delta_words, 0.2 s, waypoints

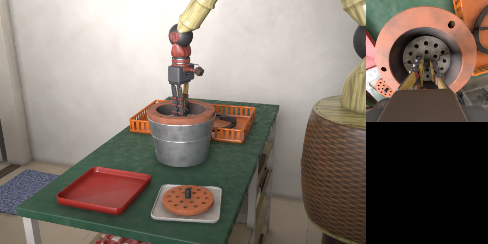R -12 445 1365, 0 100 0, 61 0 79, 16. Base. Camera 611, -1 33 94, 100 2 0

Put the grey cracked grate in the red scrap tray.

R left 1 up 38 tipnear 1 close 16 B500500500
